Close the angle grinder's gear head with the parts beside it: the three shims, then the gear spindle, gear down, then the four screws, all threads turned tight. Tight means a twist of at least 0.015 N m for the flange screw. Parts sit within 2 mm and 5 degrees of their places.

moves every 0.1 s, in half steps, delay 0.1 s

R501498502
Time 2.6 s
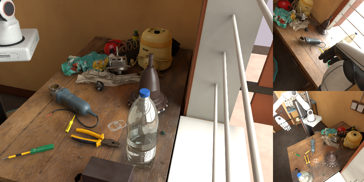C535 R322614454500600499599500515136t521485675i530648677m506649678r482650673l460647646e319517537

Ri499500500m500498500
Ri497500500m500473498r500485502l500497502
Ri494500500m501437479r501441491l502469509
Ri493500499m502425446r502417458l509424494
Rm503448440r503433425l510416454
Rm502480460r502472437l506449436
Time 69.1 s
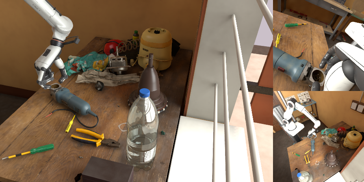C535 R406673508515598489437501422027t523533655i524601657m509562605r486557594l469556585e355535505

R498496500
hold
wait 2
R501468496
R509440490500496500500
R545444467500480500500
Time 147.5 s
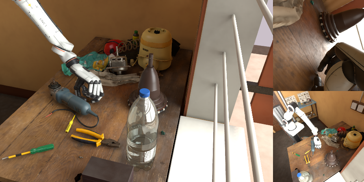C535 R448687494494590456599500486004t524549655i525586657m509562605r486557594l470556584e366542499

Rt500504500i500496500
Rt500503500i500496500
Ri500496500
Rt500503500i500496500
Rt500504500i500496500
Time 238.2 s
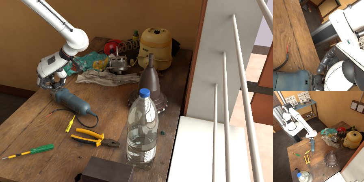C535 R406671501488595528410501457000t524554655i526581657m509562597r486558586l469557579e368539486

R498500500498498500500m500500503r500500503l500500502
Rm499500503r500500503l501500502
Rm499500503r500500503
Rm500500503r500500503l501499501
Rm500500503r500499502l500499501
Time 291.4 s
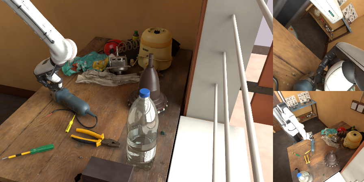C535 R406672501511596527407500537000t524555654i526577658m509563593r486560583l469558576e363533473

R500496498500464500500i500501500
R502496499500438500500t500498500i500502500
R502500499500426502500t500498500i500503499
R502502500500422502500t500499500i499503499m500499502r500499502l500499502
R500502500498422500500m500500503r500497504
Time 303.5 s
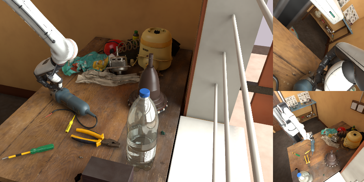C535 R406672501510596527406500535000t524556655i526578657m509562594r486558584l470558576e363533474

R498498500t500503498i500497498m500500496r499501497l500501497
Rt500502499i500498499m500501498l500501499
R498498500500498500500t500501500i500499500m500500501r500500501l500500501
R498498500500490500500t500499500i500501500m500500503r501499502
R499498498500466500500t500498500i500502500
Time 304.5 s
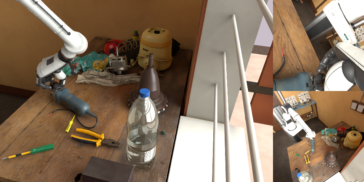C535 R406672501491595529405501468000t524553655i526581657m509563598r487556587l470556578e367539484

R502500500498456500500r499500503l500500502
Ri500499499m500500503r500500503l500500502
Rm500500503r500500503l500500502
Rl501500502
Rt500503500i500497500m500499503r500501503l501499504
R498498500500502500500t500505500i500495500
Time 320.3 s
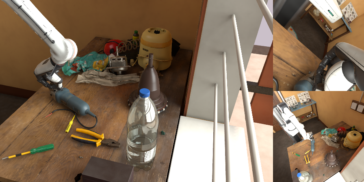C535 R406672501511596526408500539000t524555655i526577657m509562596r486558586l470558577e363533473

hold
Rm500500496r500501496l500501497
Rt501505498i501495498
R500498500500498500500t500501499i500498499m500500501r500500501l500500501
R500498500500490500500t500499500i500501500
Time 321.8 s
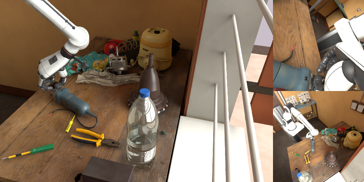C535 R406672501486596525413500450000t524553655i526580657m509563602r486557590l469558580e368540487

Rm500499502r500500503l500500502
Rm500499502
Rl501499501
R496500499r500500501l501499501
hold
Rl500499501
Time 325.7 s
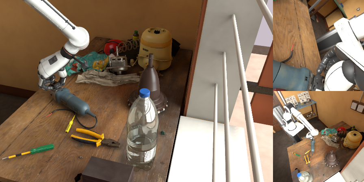C535 R406672502486596526412500453000t524556655i526578658m509562605r486557594l470556585e368540486

R495498497500568500500t501503497i501496497m500500497r500501497l500500497
R495498497500576500500t501506496i501495496m500499495r500500496l501500496
R497496497502576499500m500500495r500500496
R496496499502576499500m500500495r500500496l501501496
R496496499502558499500m500500496r500500496
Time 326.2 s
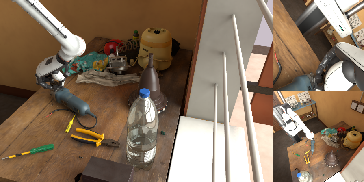C535 R406672502505596528401500516000t524555655i526577657m509562600r486557589l470556581e365535476

R497496497502528499500m500500496r500501496l501501497
Rm500500496r500501496l500501497
Rm500500496r500501496l500501497
Rm500500496r500501496l500501497
R499496498500500500500
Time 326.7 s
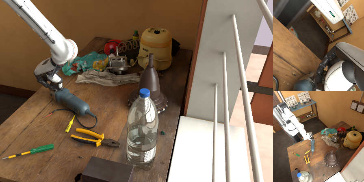C535 R406672501510596527406500535000t524555655i526577657m509562593r486558583l470558575e363533474

Rt501505498i501497498m500501498l500501498
R500496500500498500500t500502499i500499499m500500501r500500501l500500501
R500496500500490500500t500499500i500501500
R500498498500466500500t500498500i500501500
R500498498500440500500t500497500i500502500m500500501
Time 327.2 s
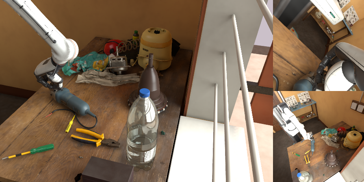C535 R406672501508596528404500529000t524555655i526578657m509562592r486558582l469559575e365535475

R502500500500428500500t500498500m500500503r500499503l500499502
R502500500500424500500m500497505r500499506
R502500500498422500500i500501500m500497506r500499506l501497505
R500500500498428501500t501500500m500498505r500500506l501498505
R500500500498456501500r499501505l501498504
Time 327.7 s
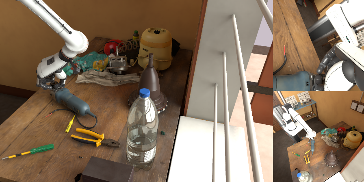C535 R406672501489595528408501462000t524553655i526580657m509559598r486557589l469556579e368540486

R500500500498484500500m500500503r500500503l500500503
Rm500501503r500500502l500500503
hold
Rt500503500i500497500m499503504
R498498500500502500500t500505500i500495500
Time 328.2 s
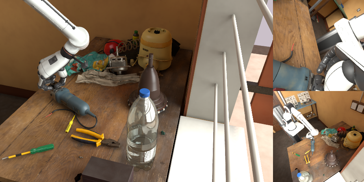C535 R406672501486596525413500450000t524553655i526580657m509560603r486557593l469555584e368540487

R498498500500508500500t500505500i500495500
R497498497500534500500t500500499i500499499
R495500497500558500500t500501498i501497498m500500499r500500499l501500499
R495500497500568500500t501504497i501495497m500500496r500500496l501501497
R497498497500572498500t501506497i501494497m500500495l501501496
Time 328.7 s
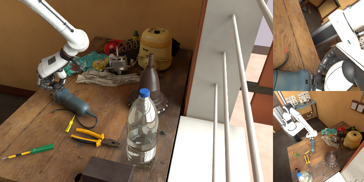C535 R406672501493596528402500478000t524555654i527577657m509561604r486557593l470555584e368539482

R496496499502574499500m500500495r500500496l501501496
R496496499502568499500m500500495r500500496l501501496
R497496497502542500500m500500496r500500496
Rm500500496r499501496l500501497
Rm500500496r499501496l500501497
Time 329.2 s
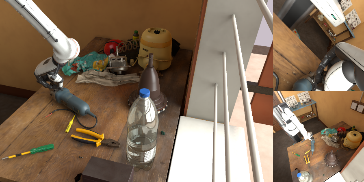C535 R406672501508596527405500531000t524555655i526577657m509562596r486557586l470557577e364534474

Rt501505497i501496497m500500496r500501496l500501497
Rt501503498i501497498m500501496r500501497l500501497
Rt501503499i500498499m500502499r500502499l500500499
R498498500t500501499i500499499m500500501r500501500l500500501
R498498500500498500500t499500500i500499500r500499501
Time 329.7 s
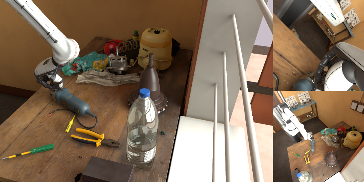C535 R406672501509596528405500531000t524555655i526577657m509563591r486559582l469558574e364534474

R500498500500482500500t500499500i500501500
R500498498500454498500t500498500i500502500
R500500498500434500500i500502500
R502500500500428500500i499502500m500498504r500500504l500499502
R502500500498428500500m500500509r500499506
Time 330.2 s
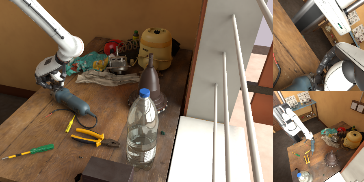C535 R406672501498595530400500494000t524554655i526579657m509562593r486558583l469558575e367538480

R502500500498428500500m500500505r500498505l501497505
R502500500498444501500m500500503r500498504l501498505
R500500500498474501500m500500503r500500503l501500503
R498500500498494500500r500500503l501500503
Rm500500503
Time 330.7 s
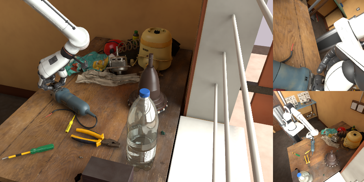C535 R406672501485596526413500450000t524553655i526581657m509561601r486556591l470556581e368540487

Rm500500503r500501502l500500503
Rt500505500i500495500m499501503r499501502l500500502
R499498498500502500500
R497498497500520500500t500505500i501494500
R496498499500548500500t500500499i500498498m500501501
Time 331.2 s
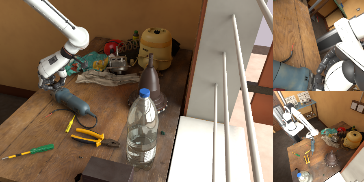C535 R406672501486596525412500453000t524556655i526578658m509561604r486557594l470556584e368540486

R494500499500564500500t501502498i501496497m500501499r500501498l500500498
R495500497500570500500t501505496i501494496m500500495r500500496l501500496
R497498497502572499500r500500496l501501496
R496496499502572499500t501506497m500500495r500500496l501501496
R496496499502558499500m500500496r500500496l501501496
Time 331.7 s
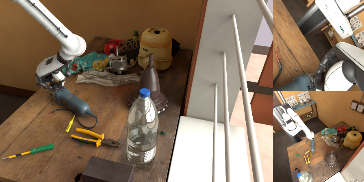C535 R406672502504596528401500514000t524555654i526577657m509562600r486557590l470556580e365535476

R499498498502526499500m500500496r500501496
Rm500500496r500501496l500501497
Ri501496498m500500496r500501496l500501497
R499498498500500500500i501495497m500500496r500501496l500501497
Rm500501496r500501497l500501497
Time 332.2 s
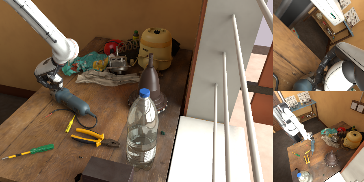C535 R406672501509596527405500532000t524556655i526577657m509562593r486558583l470558575e364534474

Rt501504498i500496498r500502498
Rt501502499i500498499m500501500r499502499l500501500
R498498500500498500500t500501499i500499499r500501500l500500501
R498498500500496500500t500501500i501500500m500499501r500499501
R498498500500480500500t500499500i500501500
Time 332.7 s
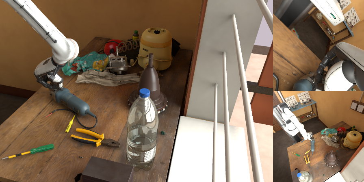C535 R406672501509596527405500531000t524556654i526578657m509563591r486560581l469559573e364534474

R500498500502454500500t500498500i500502500
R502498500500436500500t500498500
R502500499500428500500i499502500m500500503r500499503l501499502
R502500500500428500500m500500508r500497504l500499502
R502500500498428500500m500500509r500499508l501497505
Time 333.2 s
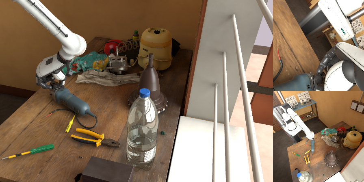C535 R406672501495595530402500481000t524554655i526580657m509562593r486558583l469558575e368539482

R502498500498442500500l501497505
R500500500498472501500m500501505r500500504l502497505
R498500500m500500503r500500503l501500502
R498500500498500500500m499500503r500500503l500500502
R498498500m499500503l500500502
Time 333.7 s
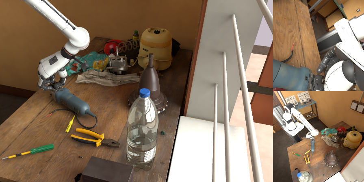C535 R406672501485596525413500450000t524554655i526581657m509562603r486556592l470555581e368540487

Rl500500502
Rl500501502
hold
hold
R499498498500502500500t501505500i501494500
R499498498500510500500t500505500
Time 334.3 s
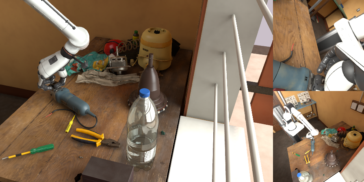C535 R406672501485596525413500451000t524555655i526580657m509561605r486557593l470555584e368540487

R496498499500534500500t500505500i501494499
R494500499500558500500t500501499i501497498
R495500497500570498500t501504497i501496497m500500497r500501498l501500498
R496498499500572498500t502506496i501494496m500500495r500500496l501501496
R496498499502572499500t501506497r500500496
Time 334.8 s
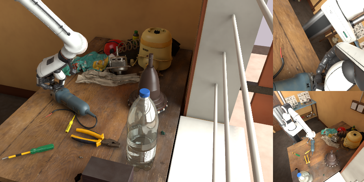C535 R406672502500596528400500500000t524556655i527577657m509562602r486557591l470556582e366537479

R496498499502568499500m500500495r500500496l501501496
R497496497502542500500m500500496r500500496l501501497
Rm500500496r499500496l500501497
Rm500500496r499501496l500501497
R498498500m500500496r500501496l500501497
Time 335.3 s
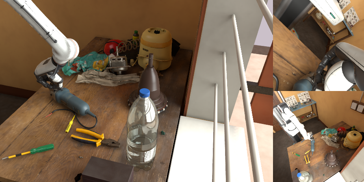C535 R406672501509596527405500532000t524556655i527577657m509562595r486557585l470558577e364534474

Rt501505497i500496498
Rt500502499i500499499m500500501r500500501l500500501
R499498498500492500500t500499500i500501500m500500503r500499503
R499498498500466500500t500498500i500502500l500499502
R500498498500442500500t500497500i500502500
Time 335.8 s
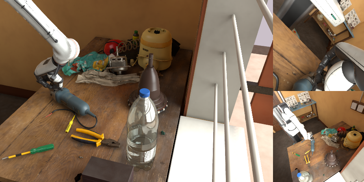C535 R406672501506596528402500522000t524555655i526579657m509562596r486557585l469558577e365535476

R502500499500430500500i500502500m500500503r500500503l501499503
R502500500500428500500m500499505r499501505l501498504
R502500500500424500500m500498505r499501505l501498504
R502500500498432500500m500499504r500500503l500499503
R500500502498460500500m500500503r500500503l500500503
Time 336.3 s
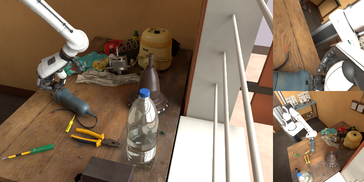C535 R406672501487595527410501456000t524553655i526581657m509560602r486557591l470555582e368540486

R500498502498484500500
Rm500501502r500500502
Rm500501502
Rt501503500i500497500m500502502
R499500498500502500500t500505500i500495500
